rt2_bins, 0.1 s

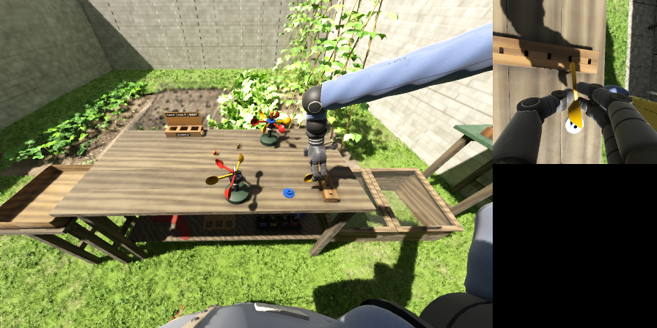R 635 -360 933, -17 -23 -96, -99 8 15, 0, tips 0 -12 176, 15 11 177, -15 11 178. Base. Camera 138 -11 1509, 72 -3 -70, -5 -100 0

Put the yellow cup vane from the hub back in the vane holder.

0 129 123 119 128 128 121 255 128 128 128 128 128 128 128 128 128 128 128 128
